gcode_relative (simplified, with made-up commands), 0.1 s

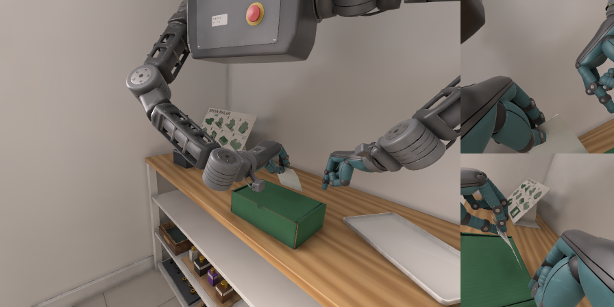R -7 -260 938, 2 35 -94, 74 62 25, 0, tips 21 44 80, 17 48 125, 7 44 74, -10 41 66. L -25 -141 966, 76 -16 -63, -63 9 -77, 0, tips 15 -42 123, 23 -52 125, 6 -52 124, -10 -43 55. Base. Camera -604 -367 1185, 78 55 -29, 58 -81 3

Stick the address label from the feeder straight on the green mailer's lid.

T2 G91 G1 X3.2 Y0.2 Z-3.7 A0.0 B0.0 C-0.7 S0.0
